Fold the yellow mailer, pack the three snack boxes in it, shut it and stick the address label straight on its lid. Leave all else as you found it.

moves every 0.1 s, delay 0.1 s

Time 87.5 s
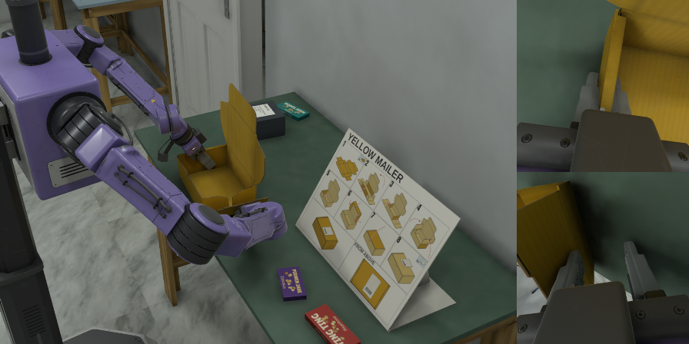C534 R478764584470562573523579443050e463686479 L453768661549584521538500408013e364681689

R487488539500505495500 L502504499
R491481534499509492500
R495477529498512488500
R498477526498514487500e510484504
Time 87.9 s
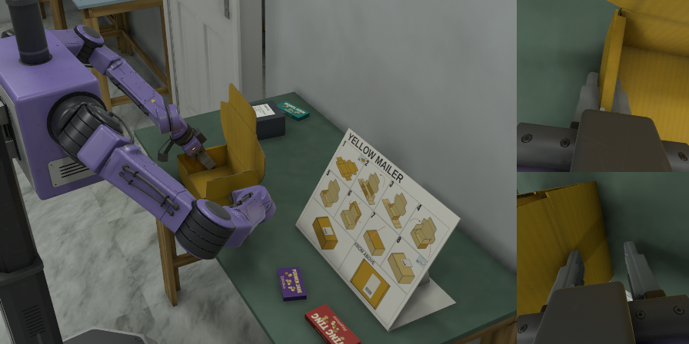C534 R474761596476563574524577441050e466688484 L453768661549584521538500408013e364681689

R497481524499514486500e506493505
R496485524499514485500e500508506
R496489526497513484500
R496493528494512482500
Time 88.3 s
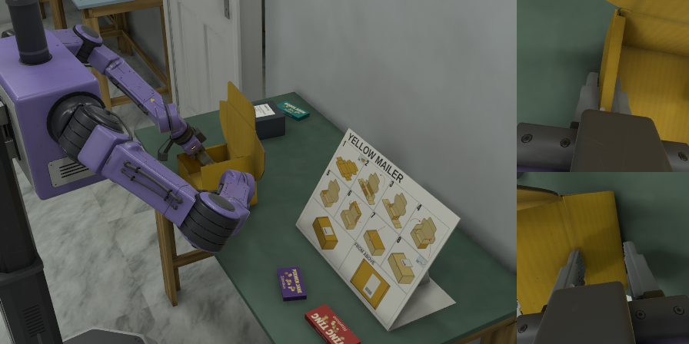C534 R474755601497568573527571435048e468684485 L452768661550584519539498408013e363681690

R497496528491511482500
R497500526488509482500 L504504492
R496503524486507483500
R495506522484505484500
